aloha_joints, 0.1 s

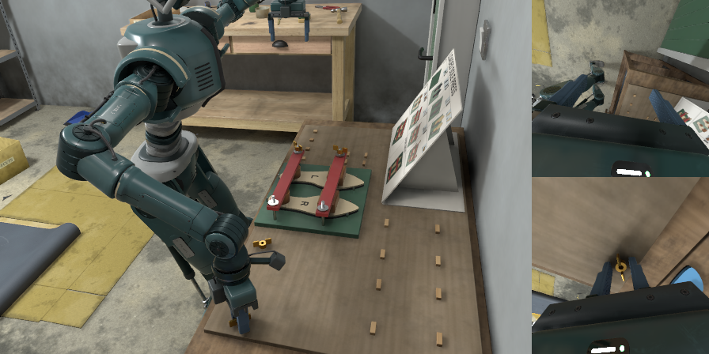R joints 64 95 -90 85 -86 65 -44, 307 -611 24, 0 0 -100, 54 -84 0, 30. L joints 97 89 -68 120 -74 115 118, 306 401 287, 0 1 -100, 99 -12 -1, 110. Torso joints 427. Base. Camera 507 -1203 730, -17 83 -53, 99 15 -8
[1.690, 1.546, -1.178, 2.096, -1.296, 2.014, 2.060, 1.00, 1.125, 1.662, -1.566, 1.491, -1.493, 1.137, -0.759, 0.28, 0.427, 0.000, 0.000, 0.000]

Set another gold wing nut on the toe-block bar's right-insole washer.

[1.691, 1.543, -1.178, 2.095, -1.296, 2.016, 2.062, 1.00, 1.123, 1.659, -1.570, 1.488, -1.492, 1.131, -0.760, 0.08, 0.427, 0.000, 0.000, 0.000]
